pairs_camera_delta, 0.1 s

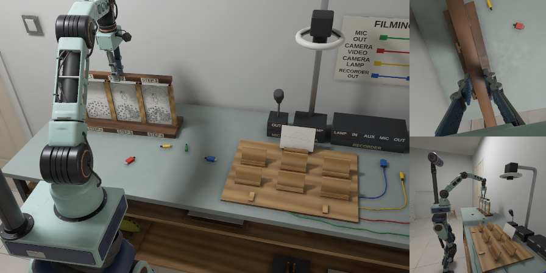R -339 -244 1594, 6 79 61, -22 60 -76, 25. Base. Camera 1021, -5 -79 -61

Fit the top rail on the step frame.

position x=+1 y=-4 z=+5 grip=-23
